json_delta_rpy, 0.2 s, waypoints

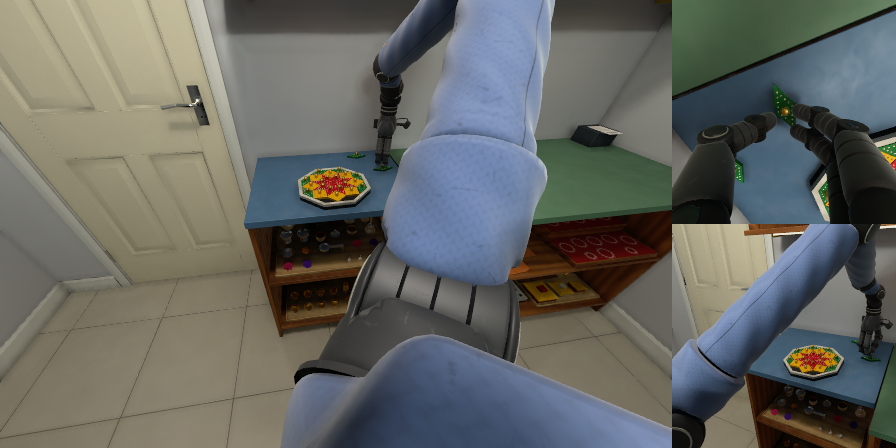R 344 -1034 828, 0 0 -100, -20 98 0, 18, tips 0 -21 177, 15 20 179, -15 19 178. Base. Head -64 39. Camera 90 -85 1270, 34 -69 -63, -90 -44 0

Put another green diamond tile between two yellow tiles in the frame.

{"arm": {"position": {"x": -0.5, "y": -0.7, "z": -11.1}, "grip": 0.06, "thumb": {"thumb_x": 0.0, "thumb_y": 5.0, "thumb_z": 0.0}, "index": {"index_x": 0.0, "index_y": -6.0, "index_z": 0.0}, "middle": {"middle_x": 0.0, "middle_y": -5.0, "middle_z": 0.0}}}
